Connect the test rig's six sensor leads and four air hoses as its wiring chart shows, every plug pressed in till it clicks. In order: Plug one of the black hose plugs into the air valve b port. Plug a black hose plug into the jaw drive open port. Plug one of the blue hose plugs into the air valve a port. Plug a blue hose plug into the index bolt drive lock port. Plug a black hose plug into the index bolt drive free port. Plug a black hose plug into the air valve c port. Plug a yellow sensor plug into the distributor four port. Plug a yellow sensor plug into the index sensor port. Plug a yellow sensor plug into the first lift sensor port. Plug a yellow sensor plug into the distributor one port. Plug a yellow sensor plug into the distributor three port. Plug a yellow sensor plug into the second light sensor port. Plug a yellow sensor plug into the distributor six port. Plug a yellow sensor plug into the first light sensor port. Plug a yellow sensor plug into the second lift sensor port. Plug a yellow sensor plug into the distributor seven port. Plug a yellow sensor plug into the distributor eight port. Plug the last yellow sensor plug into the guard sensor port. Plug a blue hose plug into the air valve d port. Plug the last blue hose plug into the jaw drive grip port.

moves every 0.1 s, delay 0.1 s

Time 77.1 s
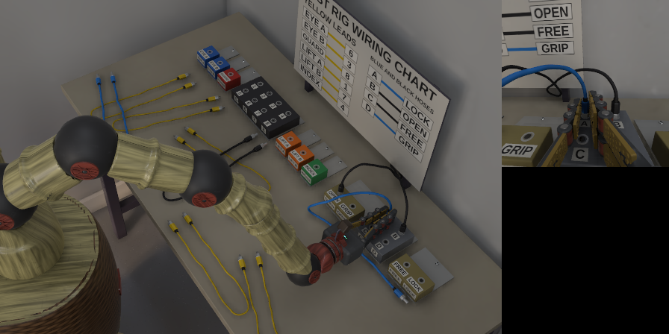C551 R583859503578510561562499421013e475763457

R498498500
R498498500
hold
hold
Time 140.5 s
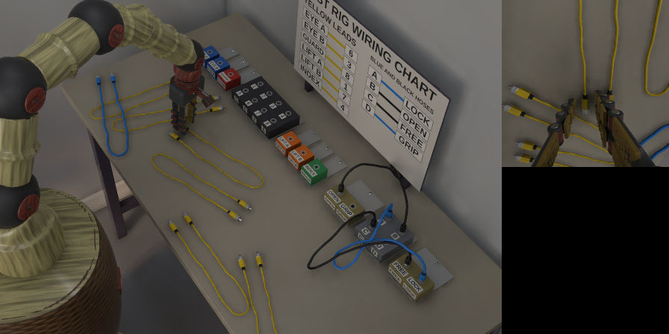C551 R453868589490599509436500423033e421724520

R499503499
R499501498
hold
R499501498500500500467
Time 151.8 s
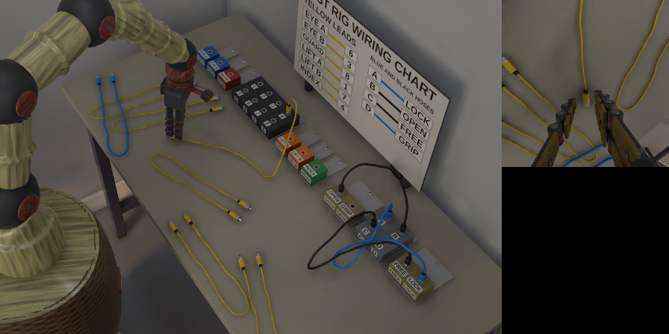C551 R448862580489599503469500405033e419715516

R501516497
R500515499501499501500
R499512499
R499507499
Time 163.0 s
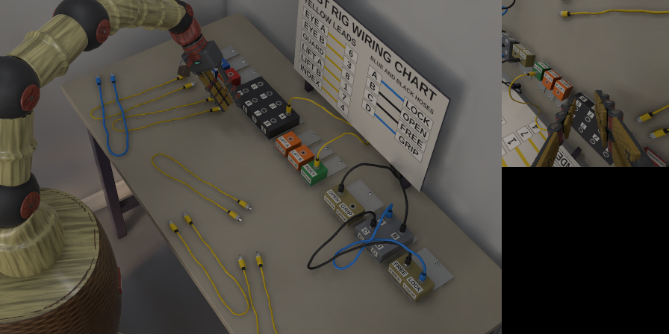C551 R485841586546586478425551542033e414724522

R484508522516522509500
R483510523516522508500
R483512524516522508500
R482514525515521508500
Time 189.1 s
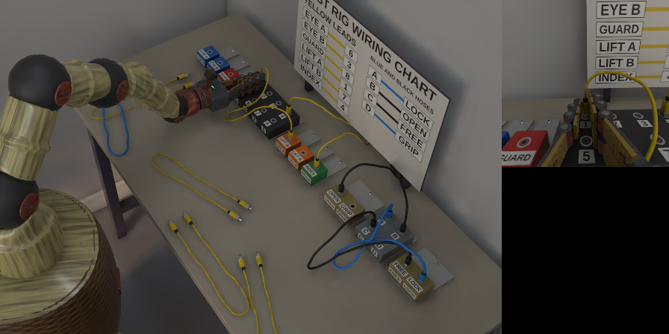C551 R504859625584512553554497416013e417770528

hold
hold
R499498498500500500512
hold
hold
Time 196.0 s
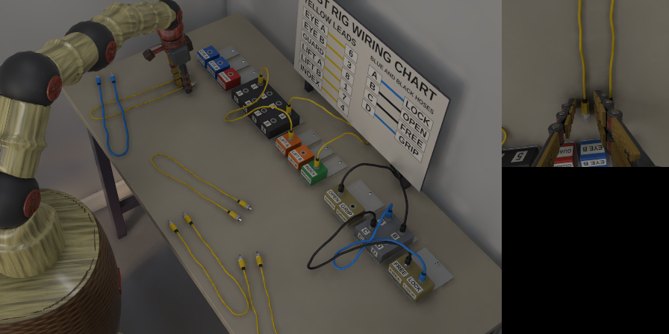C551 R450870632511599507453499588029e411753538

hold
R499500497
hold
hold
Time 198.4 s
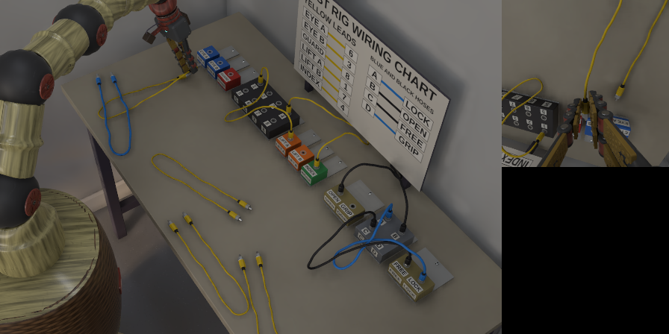C551 R457848628529596495431525569013e408741538

R517480488485478486500
R517482488485478486500
R517483488485478486500
R517484488484478487500
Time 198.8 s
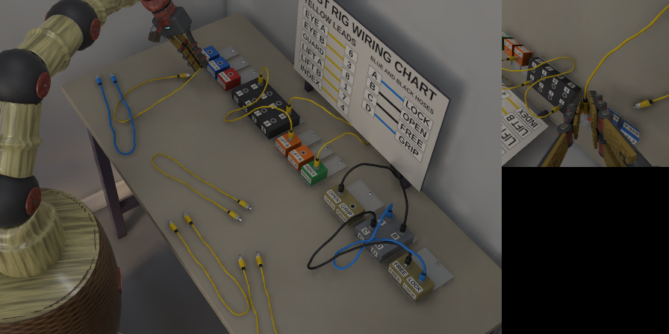C551 R464841624549586488421550536013e404738538

R517486488483479487500
R517487488483479486500
R517488488483479486500
R517488488483479487500
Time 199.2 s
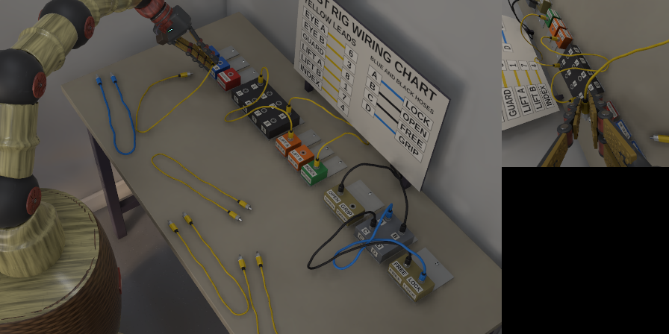C551 R472836619568572487427568497013e402736537

R517488488483479487500
R517489488482480487500
R518490488482480486500
R519491489482481486500
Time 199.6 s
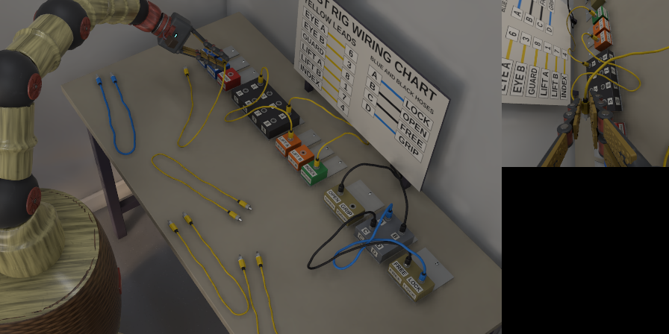C551 R479831615583556493447574459013e401734534

R519492488481481486500
R520493487481482486500
R521495486481482486500
R522495486480483486500
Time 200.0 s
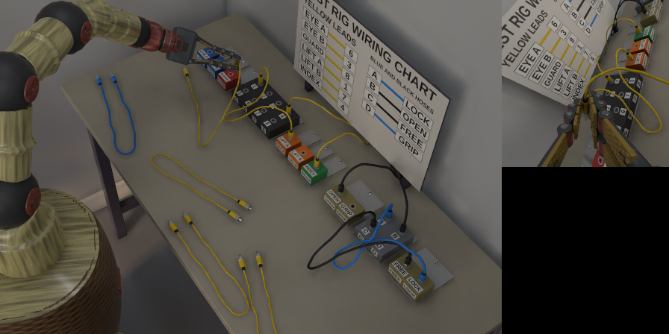C551 R488829610592538505476566428013e402733530

R523497486480484486500
R525500486480484487500
R527503487479484487500
R528508489479485487500
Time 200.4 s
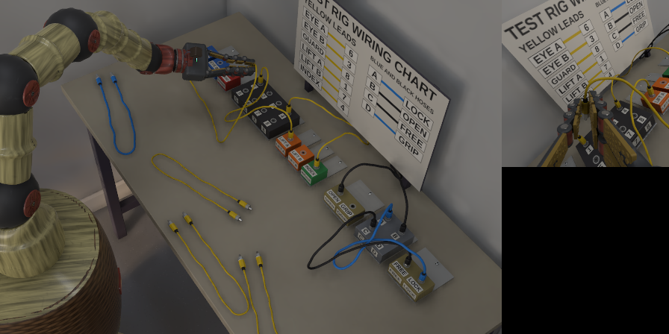C551 R499829605595524518507542409013e407734526

R529514492480486487500
R526521497482487488500
R522525502484488490500
R517528504488490492500
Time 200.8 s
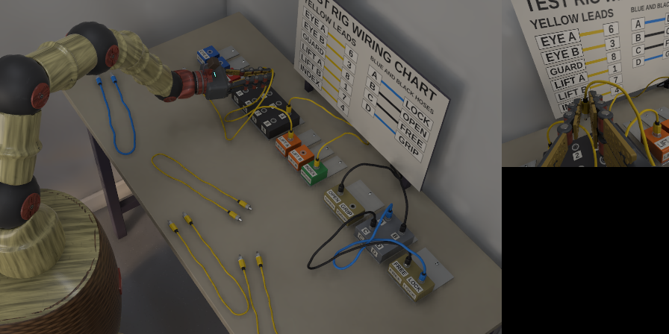C551 R511837603594515531530512405013e416741524

R513527505491492494500
R508526502
R504522500
R501515499500500500500
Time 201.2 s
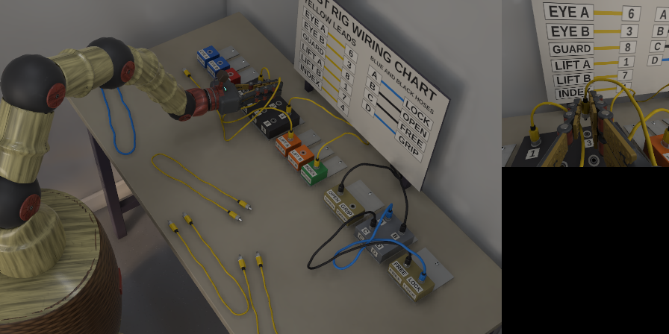C551 R516849605591512538539498408013e422753525

R500509499
R499503499
R499500498
hold
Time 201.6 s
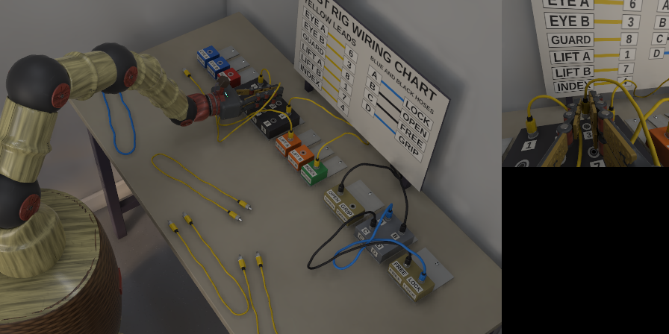C551 R516853605592512538539498408013e423757526

hold
R500503499499500500500
R501507499
R500507499499500500500
R500503499
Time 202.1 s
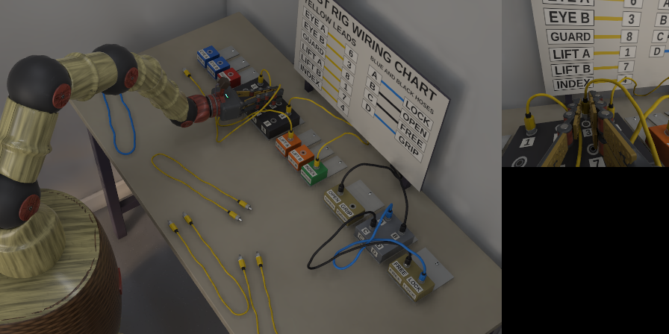C551 R517855605592513538539497408013e423759527

R499502499
R499502499
R499504499
R499505499
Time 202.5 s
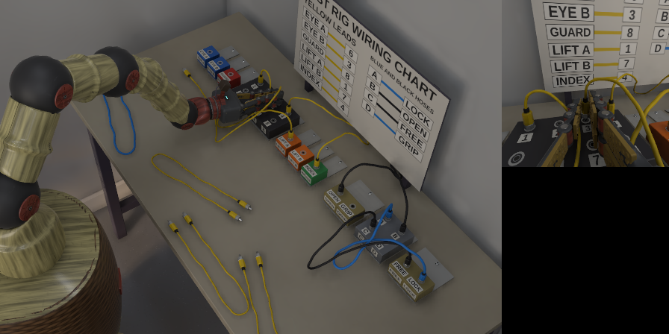C551 R517857605592513538539497408013e424761527

R499507499
R498509499
R498510498
R498512498
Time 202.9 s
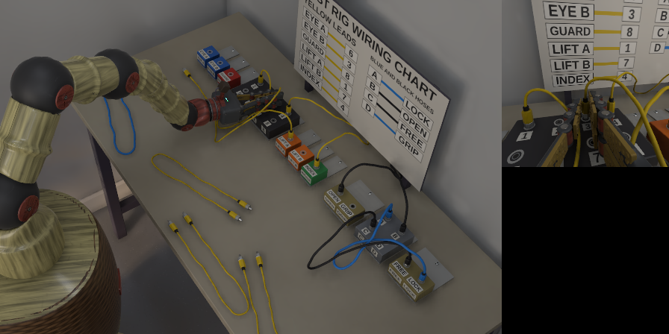C551 R517858605592512538538497408013e424763528

R498510498
R498507498
R499503498
R499499499
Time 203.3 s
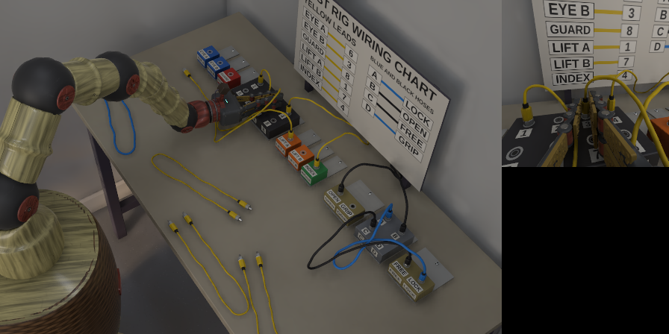C551 R517859605592511538538497408013e424764528

R499498499
Re495507490
Re495509490
hold
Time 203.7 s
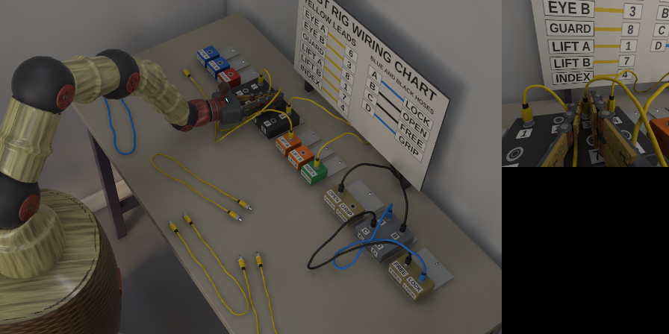C551 R517859605592513538538497408013e423763527

hold
R499498499500499500512
hold
hold
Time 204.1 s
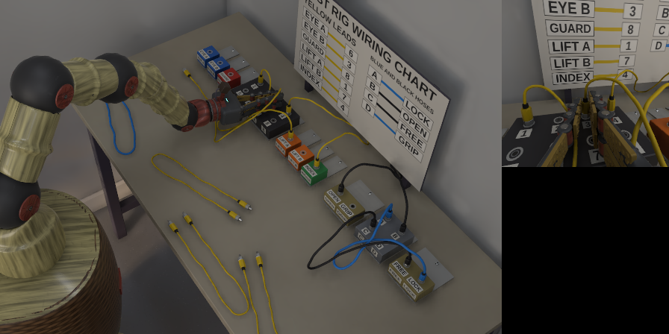C551 R517859605592513538539497408013e423764526

R499498499500500501500
hold
hold
R497497497
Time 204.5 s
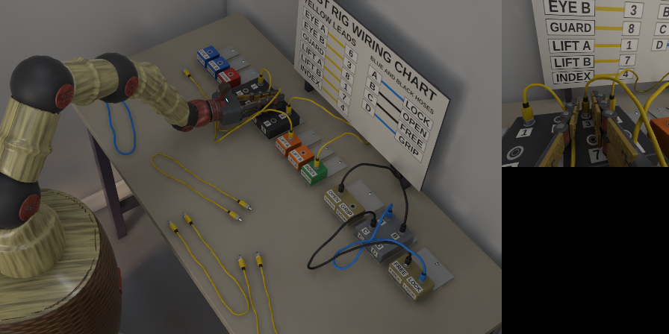C551 R517859605591513538539497408024e423764525

R488495494
R478490490
R470477487501503501500
R469463486503508503500
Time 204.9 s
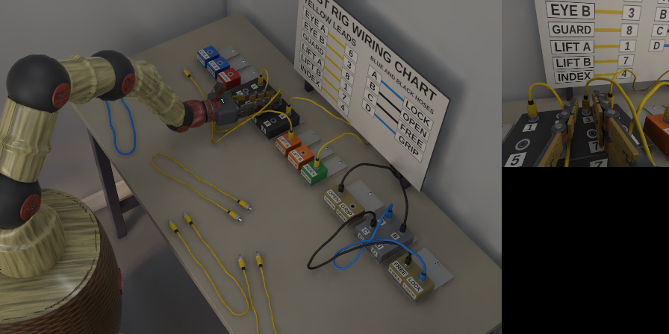C551 R512858603591514539539497408025e420760525

R471455488504513507500
R474454491505518511508e475459500
R476457497506521515500
R475464502506522518500
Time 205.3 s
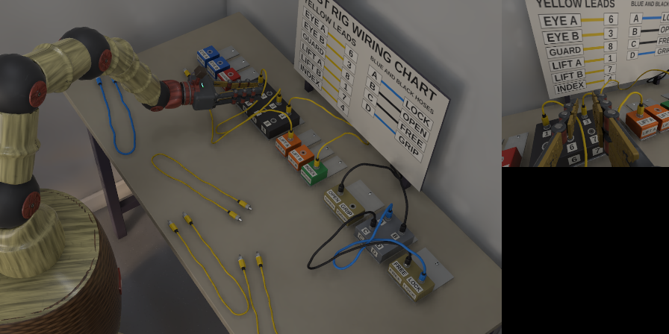C551 R500841598595521524524505403025e410742523

R474473508505521519500
R475480514505520520500
R476487517506520522500
R478491518506520523500
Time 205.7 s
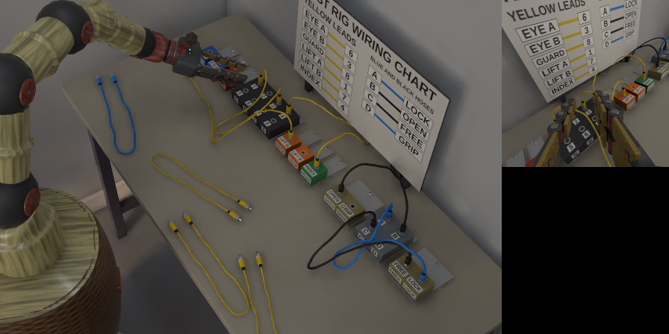C551 R490830602590544499492515402033e404729527

R480494518507519523500
R481497518508518523500
R482500517509517523500
R483501517509517523500
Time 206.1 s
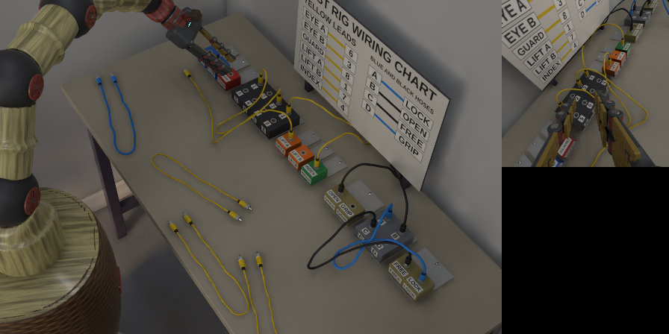C551 R481828610568571483460518410033e406725534

R484503518510516523500
R484504518512516523500
R483505518513515523500
R482505518514514522500
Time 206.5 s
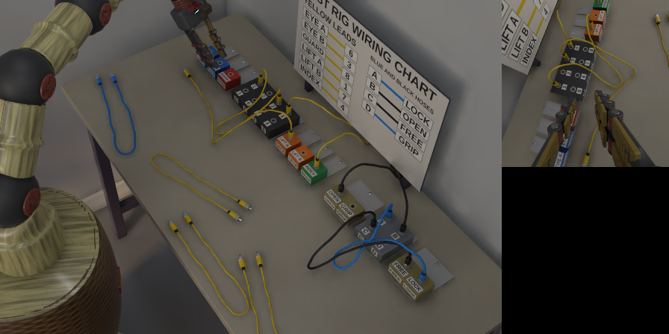C551 R474830618538591483435513425033e413727538

R479507520515512521500
R478508521516511520500
R479509521514508517500
R482510518512506514500
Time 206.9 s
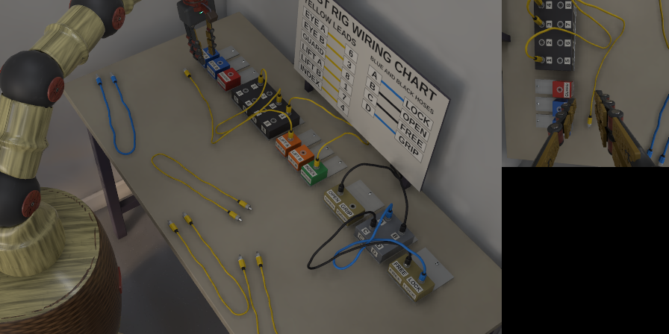C551 R466834627507600498420505440033e419729537

R487511513509504510500
R493510506506503506500
R497506501
hold
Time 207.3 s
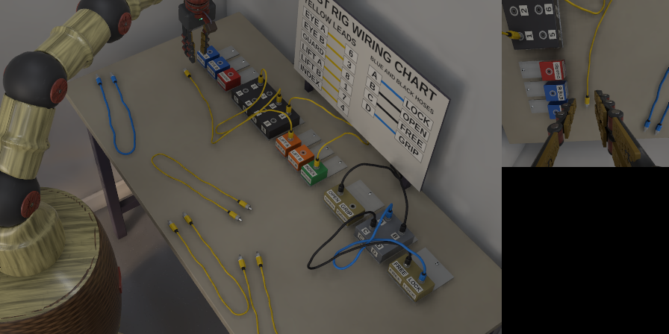C551 R461839633493599511416500446033e422731537

R499498499501500500500
hold
hold
B498505500
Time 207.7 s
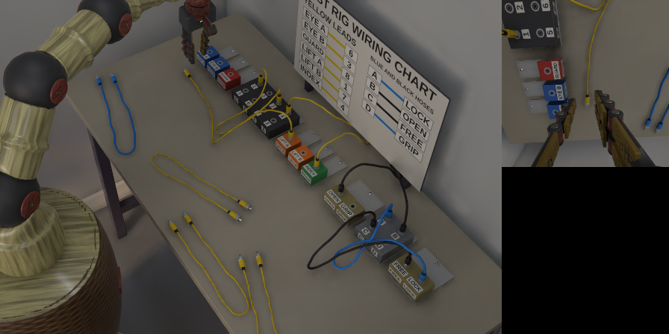C551 R460840633492599512415500447033e422732536

B493514500
B489522500
B488526500
B489524500
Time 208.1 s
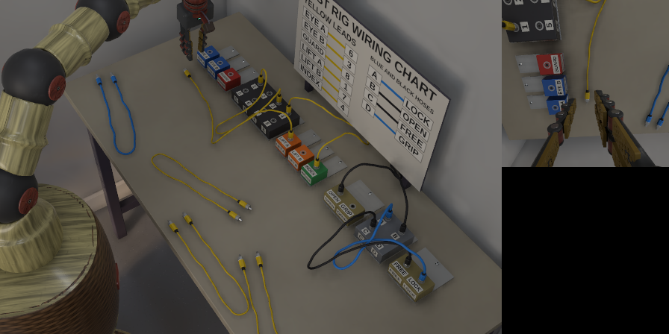C551 R458840638492599512415500447033e419732541

B491518500
hold
hold
hold
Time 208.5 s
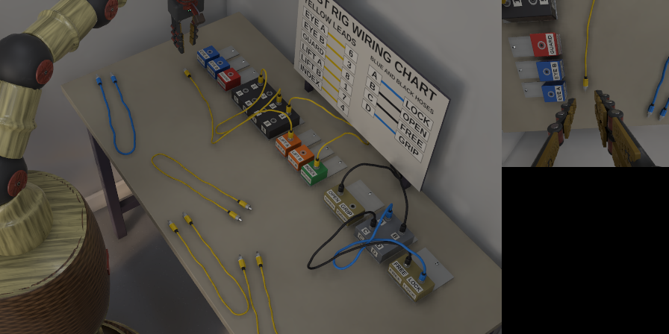C551 R452841645493599512415500447033e414731547

hold
hold
R498508500
R499517498
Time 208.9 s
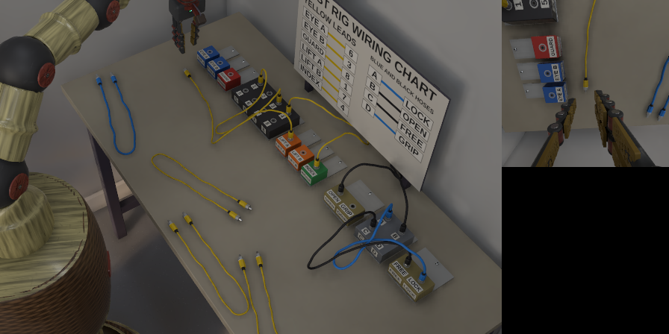C551 R453840644492599512415500447033e414732548

R499528497
R498532499
R498532499
R498527500
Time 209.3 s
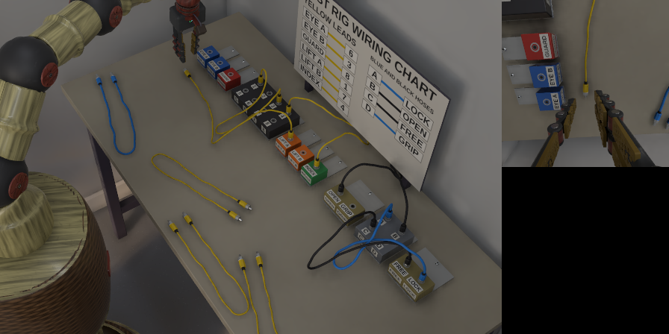C551 R453851644492599512415500447033e415738550

R498519499
R498512499
R499504498
hold
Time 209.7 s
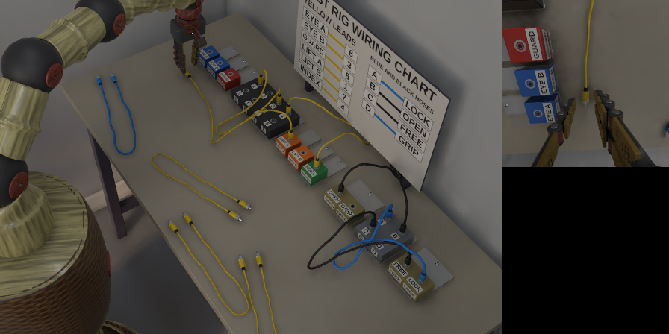C551 R452861645492599512415500447033e416744551

R499498498
hold
hold
hold
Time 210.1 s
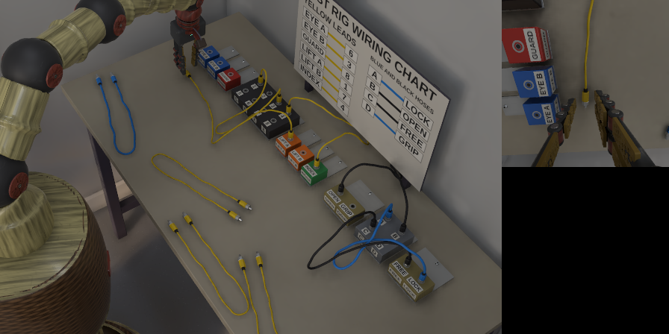C551 R452862645492599512415500447033e416744551

R499497499
hold
R498498499
hold
R499498499
hold
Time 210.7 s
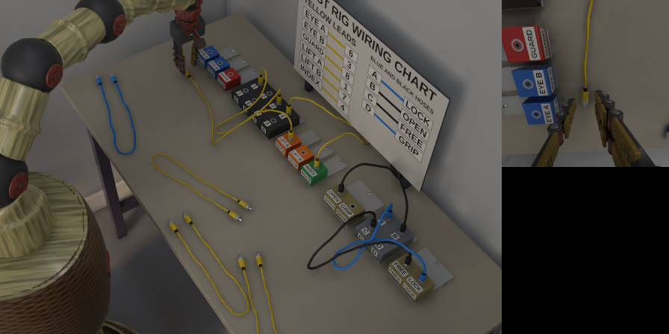C551 R452862645492599512415500447033e416744552

R500500498500501500500
R500505496500502500500
R500510495500503500500
R500512496500504499500
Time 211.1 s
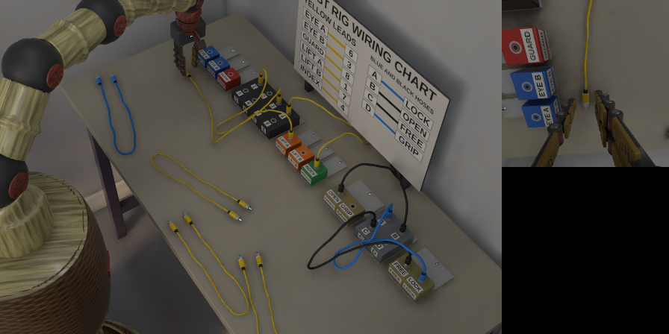C551 R452863644492599512414500448033e416745552

R500512497500504499500
R499510498
R500508499
R499505499
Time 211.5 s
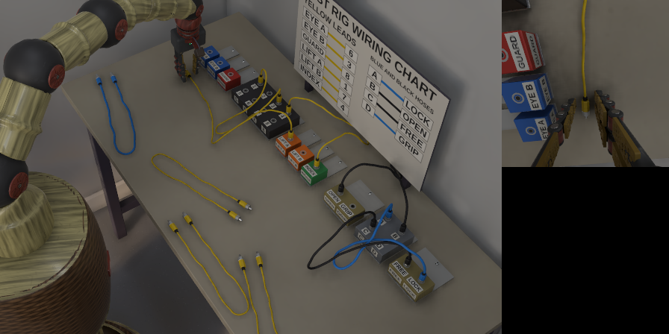C551 R452869644494599512412500452033e416748552

R499502498
hold
R499501498500500500467
hold
